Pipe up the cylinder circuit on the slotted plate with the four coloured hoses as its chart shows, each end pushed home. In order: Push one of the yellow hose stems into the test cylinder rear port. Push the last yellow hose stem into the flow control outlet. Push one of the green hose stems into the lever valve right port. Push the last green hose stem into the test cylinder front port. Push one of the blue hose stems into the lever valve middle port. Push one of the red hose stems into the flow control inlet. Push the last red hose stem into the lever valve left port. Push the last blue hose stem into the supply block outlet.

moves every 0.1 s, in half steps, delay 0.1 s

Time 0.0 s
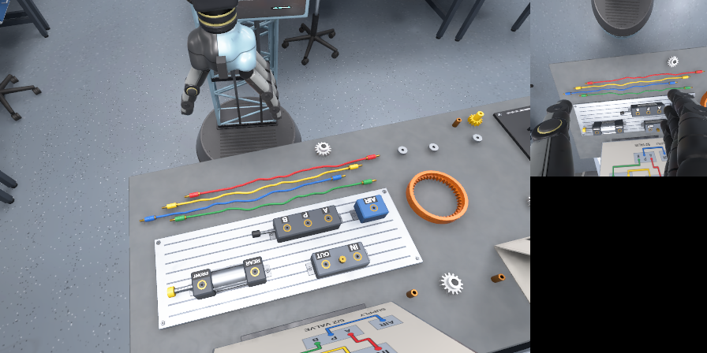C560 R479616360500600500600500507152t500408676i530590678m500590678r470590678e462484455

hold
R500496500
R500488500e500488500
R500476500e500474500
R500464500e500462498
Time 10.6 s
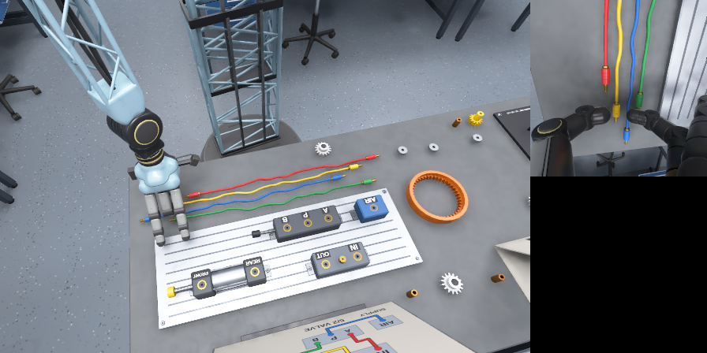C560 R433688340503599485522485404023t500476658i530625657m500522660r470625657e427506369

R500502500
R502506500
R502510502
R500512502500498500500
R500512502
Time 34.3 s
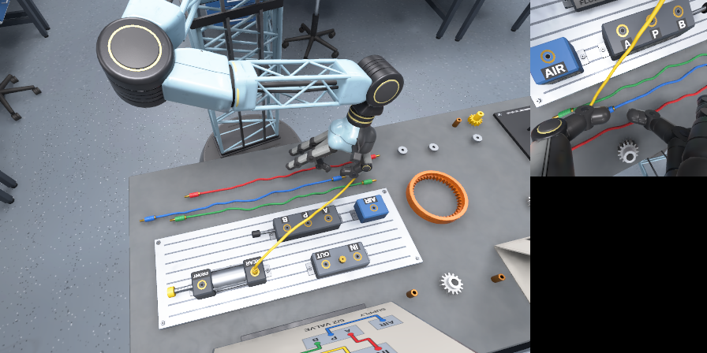C560 R546680358483597480403488523024t500475658i530624657m500523660r470623659e446588355

R562514525521532494500e555504487
R562514525519532494500e542522496
R560514525517528493500e540516496
R558512525513522493500e545498491
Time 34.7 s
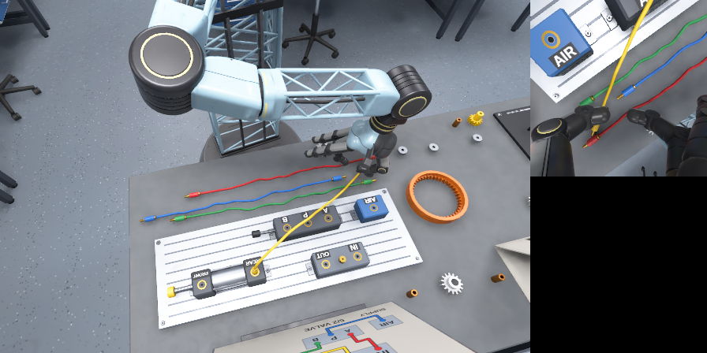C560 R559683364484599499411486544024t500475658i530624657m500523660r470623659e458591352

R540508517509514494500e527492493
R516504507e508500498
R500500500
hold
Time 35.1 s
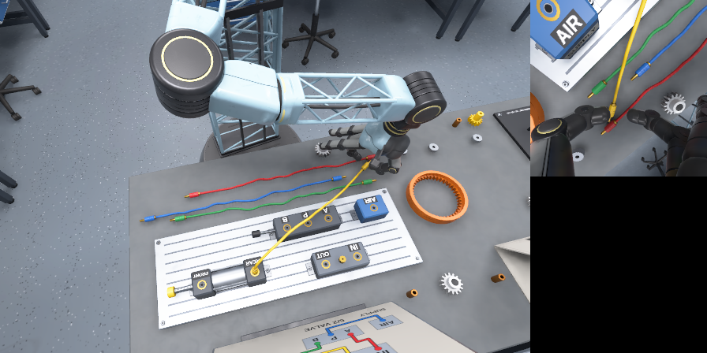C560 R567685368487599508416485553024t500475658i530624657m500523660r470623659e464591351

hold
R500502500498504498500
R500506500495518497500
R502508502495530495500
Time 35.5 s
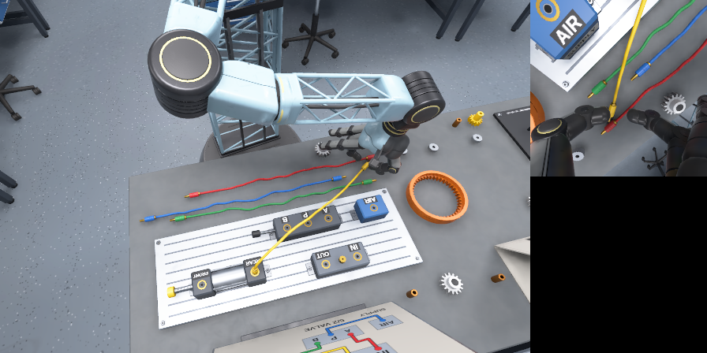C560 R568685368489599507418487555024t500475658i530624657m500523660r470623659e463591351

R505510503495534493500e486500503
R502510502493534493500e489482496
R502510502493534493500e488492500
R503510504493536493500e483508505
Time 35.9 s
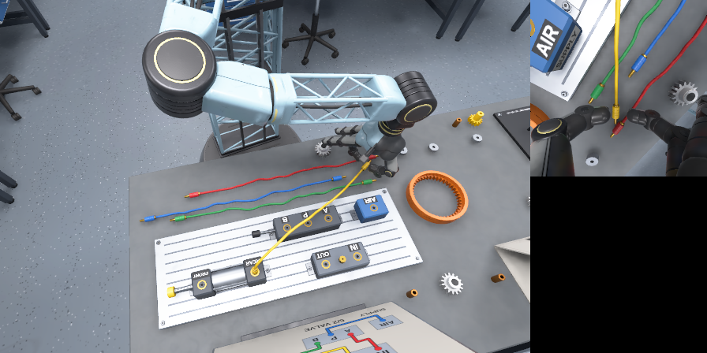C560 R568687368494600505431492572024t500475658i530624657m500523660r470623659e462591352

R502510502493536493500e488496500
R502510502495530493500e495482495
R502510502497516494500e499486496
R500512500
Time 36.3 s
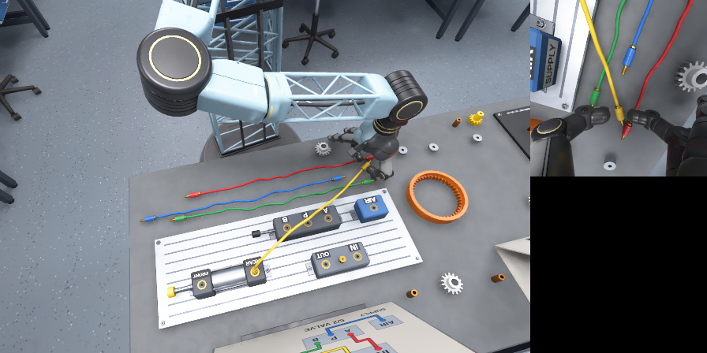C560 R569690368499600501452499588024t500475658i530624657m500523660r470623659e460590352

R500510500500500500500
R502510502
R503510504
R503510504
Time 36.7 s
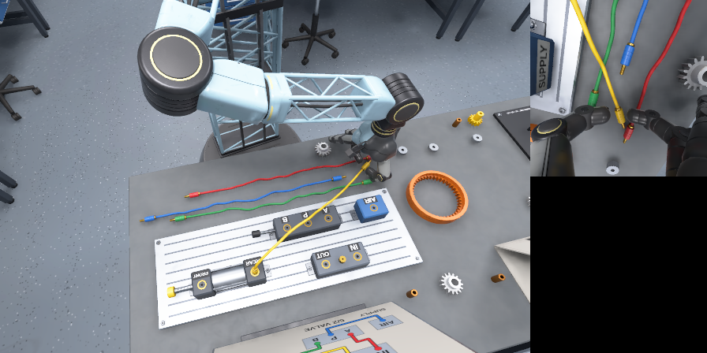C560 R569692369500600500454500589024t500475658i530624657m500523660r470623659e460590352

R503508506
R505510505
R505510505
R503510504
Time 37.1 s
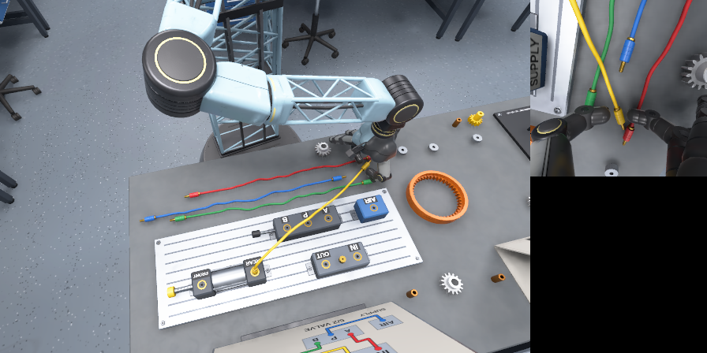C560 R570694370500600500454500589024t500475658i530624657m500523660r470623659e462591352

R498498498
hold
hold
hold
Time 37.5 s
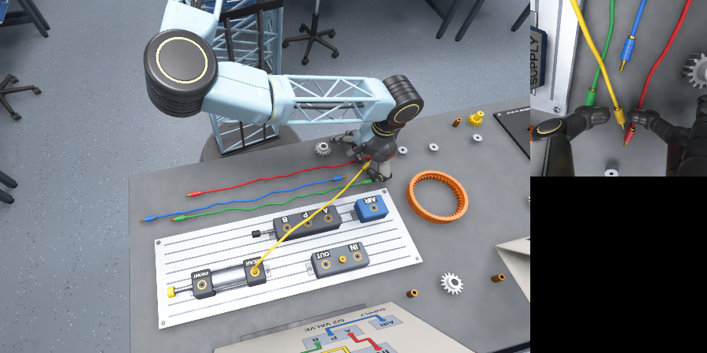C560 R570694369500600500454500589024t500475658i530624657m500523660r470623659e462591352

hold
hold
Rt500503500m500497500r500502498
Rt500505500m500495500
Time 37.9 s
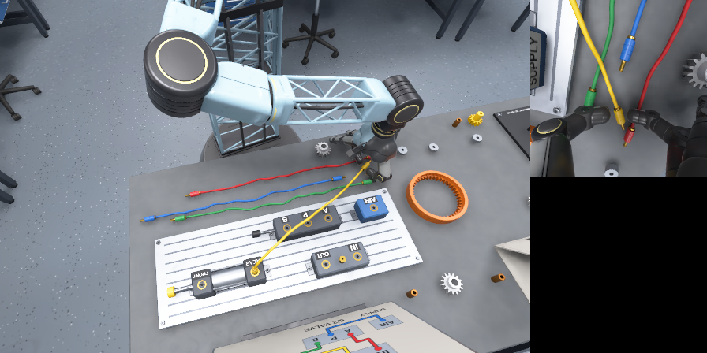C560 R570694369500600500454500589024t500475658i530624657m500522660r470623659e462591352

hold
Rt500504500m500495500
Rt500503500m500495500
Rt500503500m500495500
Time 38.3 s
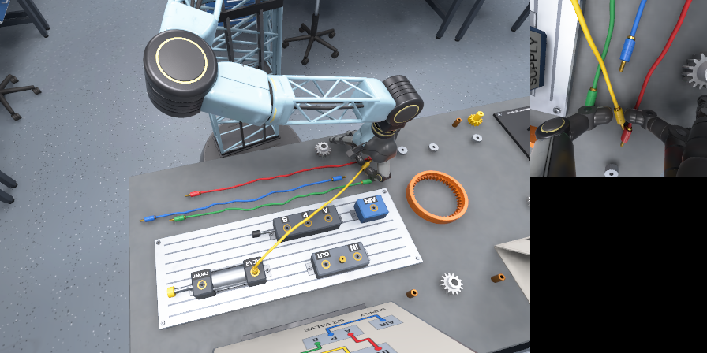C560 R570694369500600500454500589014t500480658i530624657m500517660r470622660e461591352

Rt500503500m500495500
Rt500504500m500495500
Rt500501499m500498499
Rt500509495i500496504m500486492r500500499
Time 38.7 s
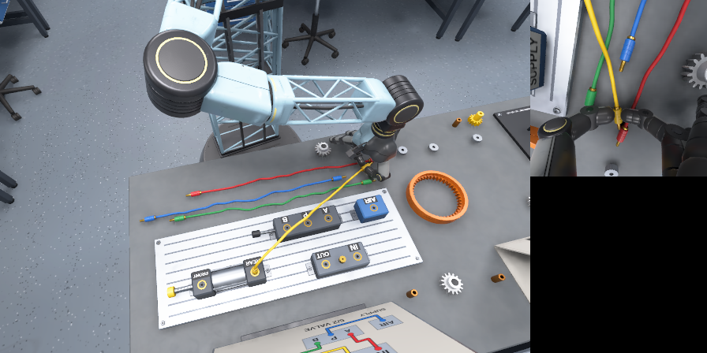C560 R570694369500600500454500589007t500482658i530624657m500513660r470622660e461591352

R500502500t500516490i500493506m500475483r500497503
Rt500519487i500493506m500471479r500493505
Ri500492506r500493505
Rt500520487i500492506m500471479r500492505
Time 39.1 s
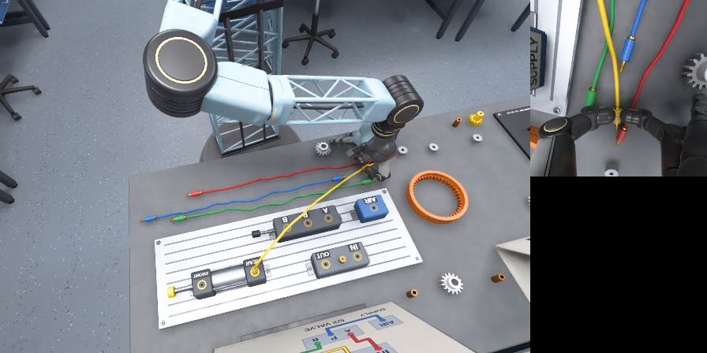C560 R570694369500600500454500589005t500483658i530619662m500512659r470617664e461591352

Ri500492506r500492505
Ri500492505m500471479r500492505
Ri500492505r500492505
R499494496498498500500m500471480r500492505
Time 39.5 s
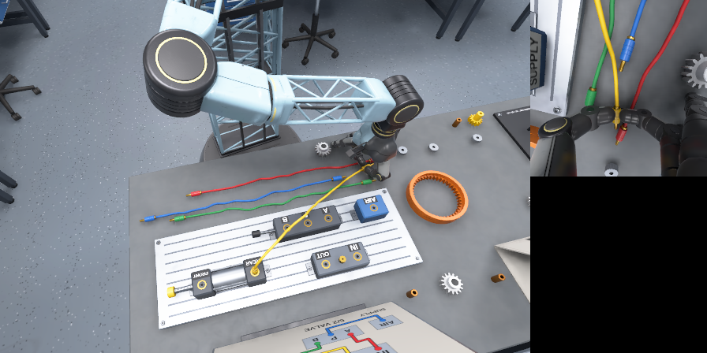C560 R570694370500600500454500589005t500483659i530611668m500511659r470610668e461591352

R502470487496494503500t500521485i500492505r500492505
R502448477493488505500i500492504r500492505
R501440473490478512500r500494503e529440480
R501446471489470516500i500496502e541436480
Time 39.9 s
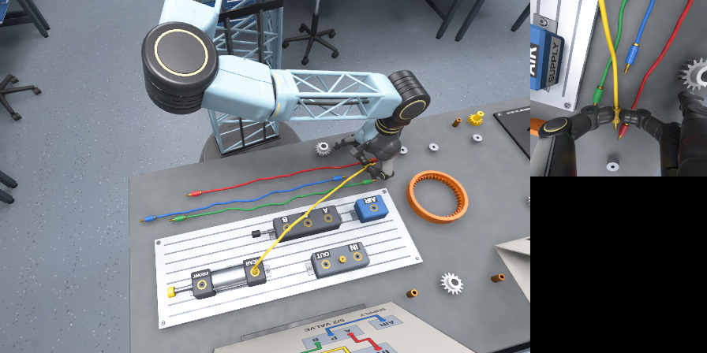C560 R570688367498600498450500586005t500482660i530603673m500510659r470602673e463585350

R501454471489468516500i500495502e546438483
R498458470487468517500i500495502r500497501e540442486
R494460469485470515500
R493464465485470515500
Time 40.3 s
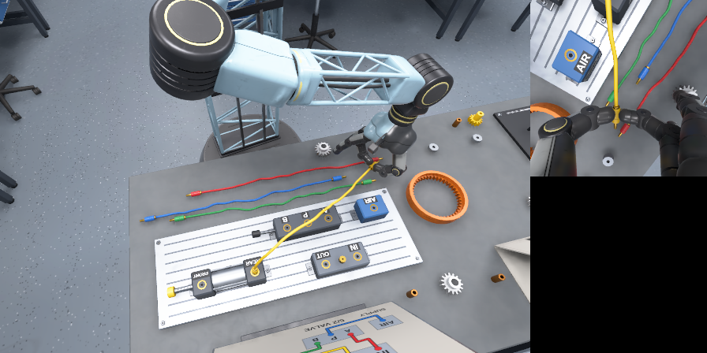C560 R569676359487598486429500570005t500482660i530596676m500510659r470597676e473569346

R490468461484468513500
R490472459482468512500
R486476458482470512500
R484480458482470512500
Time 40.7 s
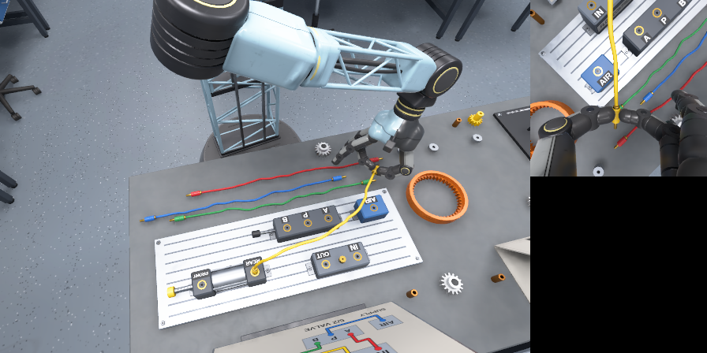C560 R567670351483594471414501552005t500482660i530595676m500510659r470596676e477558345

R481482457482468510500e498462500
R479484457481468508500
R477488458481470506500
R477490456478470504500
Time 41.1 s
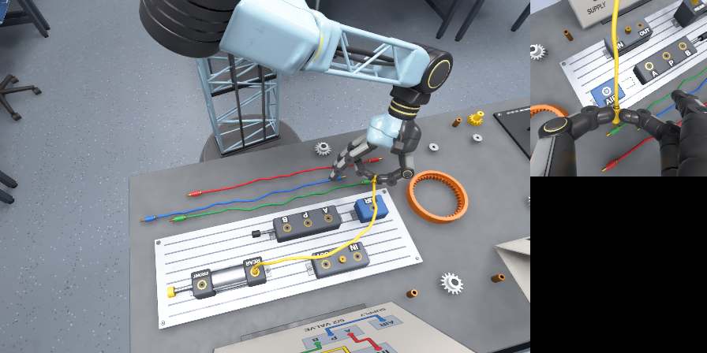C560 R564667342485589457406500533004t500482660i530595676m500510659r470596676e476551345

R475492456478468504500
R475492456478468504500
R473494456480468502500
R473496456480468500500e456480506
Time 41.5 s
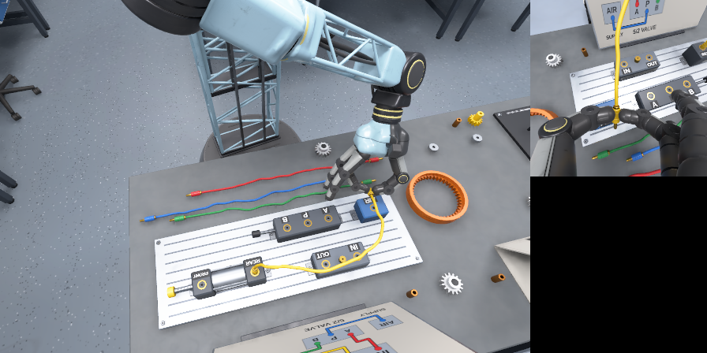C560 R558664331495579439400499507004t500482660i530595676m500510659r470595676e470542346

R471496455479470498500e451486508
R471498457479470496500e445492509
R469500455479468496500e439496512
R469500455478468494500
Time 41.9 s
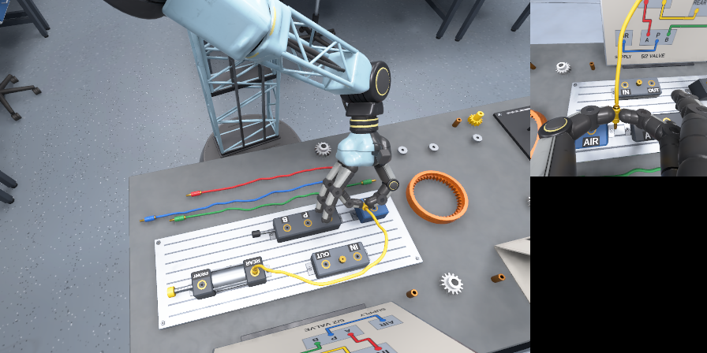C560 R553664321511569429401500484004t500482660i530595676m500510659r470595676e459539348

R467502456480468494500
R467502456480468492500
R469504455480468490500
R467504454482468489500
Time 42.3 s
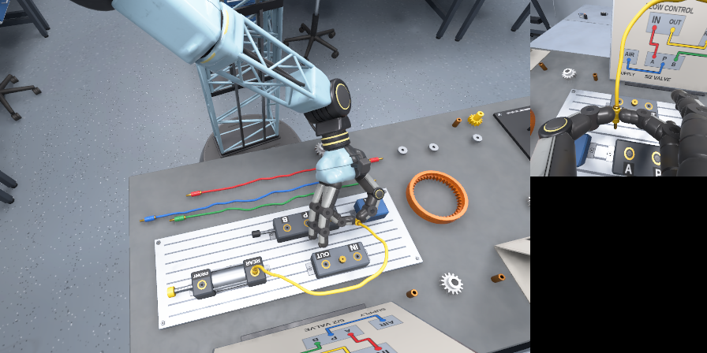C560 R547664313529559425407499464004t500482660i530595676m500510659r470595676e449540350

R467506454482466489500
R467508456483468487500
R467510456485468485500
R467508454485470487500
